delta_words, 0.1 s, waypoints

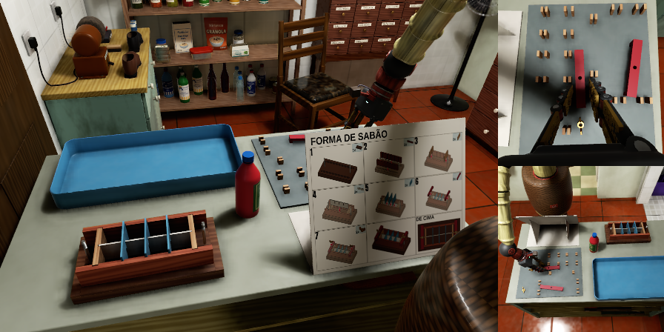R 303 617 904, -39 91 -12, -27 1 96, 35. Base. Camera 678, 1 61 79, 100 -1 0

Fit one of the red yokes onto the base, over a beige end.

R down 11 near 1 tipaway 0 B500500500
